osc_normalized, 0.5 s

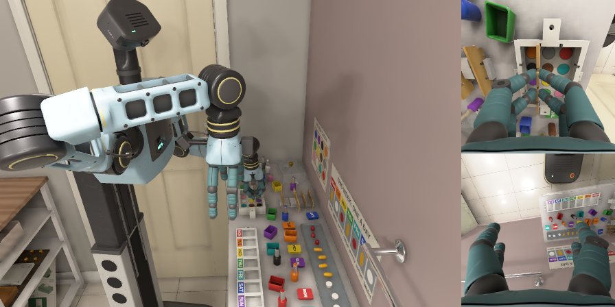R 364 -305 456, 0 0 -100, 0 100 0, 112, tips 19 -66 131, 19 66 131, -19 66 131, -19 -66 131. L 368 262 55, 8 2 -100, -99 -14 -8, 0, tips 19 6 130, 19 -8 131, -19 -8 130, -19 6 130. Base. Camera 467 -841 831, -15 87 -46, 99 14 -5

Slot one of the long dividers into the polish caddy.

[0.000, 0.000, 0.000, 0.000, 0.000, 0.000, -1.00, 0.000, 0.000, 0.000, 0.000, 0.000, 0.000, 0.000, 0.000, 0.000, 0.000, 0.000, 0.000, -0.001, 0.002, -0.043, 0.000, 0.000, 0.000, 1.00, 0.000, 0.000, 0.000, 0.000, 0.000, 0.000, 0.000, 0.000, 0.000, 0.000, 0.000, 0.000, 0.000, 0.000, 0.000]
